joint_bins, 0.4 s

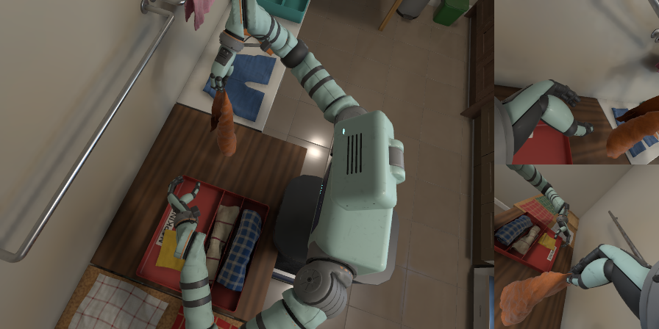R joints 82 60 -18 94 147 -118 26, 487 -178 381, 3 9 -100, 29 95 9, 0, tips 13 34 105, 17 40 105, 5 37 105. L joints 53 64 -35 122 81 -43 109, 499 68 231, -8 -94 -33, -98 1 21, 45, tips 13 -11 105, 18 -68 105, 3 -68 105. Torso joints 202. Base. Camera 315 278 1024, 4 -38 -92, -95 -31 8

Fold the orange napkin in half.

136 116 124 106 161 101 103 0 128 128 128 128 128 128 128 128 128 128 128 128 128 128 128 128 142 128 128 128 128 128 128 128 128 128 128 128 128 128
